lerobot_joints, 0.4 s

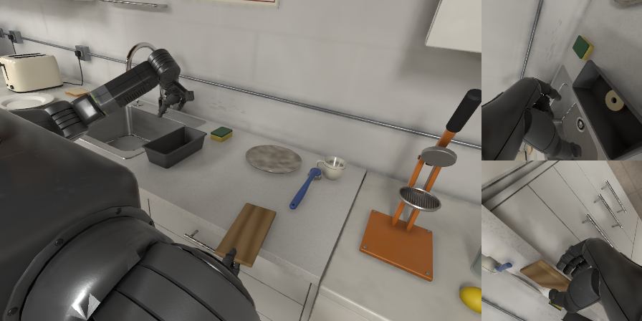R joints 17 35 -83 123 -45 -78 -100, 349 -82 10, 96 16 23, 24 -3 -97, 34, tips 15 23 125, 21 72 125, 4 71 126, -13 72 122, -27 74 109. L joints 67 35 -42 79 21 -92 9, 622 369 205, -1 50 -87, -100 -2 0, 55, tips 15 1 125, 15 -95 126, 6 -44 74, -10 -40 66, -22 -39 60. Torso joints 379. Camera -62 -307 552, 76 42 -49, 52 -85 7
{"right_j1.pos": 17.0, "right_j2.pos": 35.0, "right_j3.pos": -82.6, "right_j4.pos": 123.3, "right_j5.pos": -44.7, "right_j6.pos": -78.2, "right_j7.pos": -99.5, "right_grip.pos": 35, "right_thumb_x.pos": 14.5, "right_thumb_y.pos": 22.6, "right_thumb_z.pos": 124.5, "right_index_x.pos": 20.6, "right_index_y.pos": 71.5, "right_index_z.pos": 125.3, "right_middle_x.pos": 3.6, "right_middle_y.pos": 71.3, "right_middle_z.pos": 125.6, "right_ring_x.pos": -12.7, "right_ring_y.pos": 72.1, "right_ring_z.pos": 121.5, "right_little_x.pos": -27.1, "right_little_y.pos": 73.8, "right_little_z.pos": 108.8, "left_j1.pos": 66.6, "left_j2.pos": 34.9, "left_j3.pos": -42.1, "left_j4.pos": 78.9, "left_j5.pos": 21.5, "left_j6.pos": -91.6, "left_j7.pos": 9.0, "left_grip.pos": 58, "left_thumb_x.pos": 15.1, "left_thumb_y.pos": 1.1, "left_thumb_z.pos": 124.6, "left_index_x.pos": 15.0, "left_index_y.pos": -94.5, "left_index_z.pos": 125.9, "left_middle_x.pos": 6.2, "left_middle_y.pos": -43.7, "left_middle_z.pos": 74.4, "left_ring_x.pos": -10.0, "left_ring_y.pos": -40.3, "left_ring_z.pos": 65.9, "left_little_x.pos": -21.6, "left_little_y.pos": -39.3, "left_little_z.pos": 59.8, "t1.pos": 378.8}

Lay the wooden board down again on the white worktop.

{"right_j1.pos": 17.0, "right_j2.pos": 36.2, "right_j3.pos": -82.1, "right_j4.pos": 128.5, "right_j5.pos": -42.4, "right_j6.pos": -79.0, "right_j7.pos": -100.1, "right_grip.pos": 36, "right_thumb_x.pos": 14.6, "right_thumb_y.pos": 22.6, "right_thumb_z.pos": 124.5, "right_index_x.pos": 20.6, "right_index_y.pos": 71.6, "right_index_z.pos": 125.6, "right_middle_x.pos": 3.7, "right_middle_y.pos": 71.3, "right_middle_z.pos": 125.5, "right_ring_x.pos": -12.7, "right_ring_y.pos": 71.4, "right_ring_z.pos": 121.4, "right_little_x.pos": -27.1, "right_little_y.pos": 73.1, "right_little_z.pos": 109.3, "left_j1.pos": 66.6, "left_j2.pos": 34.8, "left_j3.pos": -42.2, "left_j4.pos": 78.8, "left_j5.pos": 21.4, "left_j6.pos": -91.5, "left_j7.pos": 9.0, "left_grip.pos": 57, "left_thumb_x.pos": 15.1, "left_thumb_y.pos": 1.2, "left_thumb_z.pos": 124.6, "left_index_x.pos": 15.0, "left_index_y.pos": -93.6, "left_index_z.pos": 126.0, "left_middle_x.pos": 6.2, "left_middle_y.pos": -43.8, "left_middle_z.pos": 74.6, "left_ring_x.pos": -10.0, "left_ring_y.pos": -40.0, "left_ring_z.pos": 65.6, "left_little_x.pos": -21.4, "left_little_y.pos": -39.3, "left_little_z.pos": 60.0, "t1.pos": 379.4}
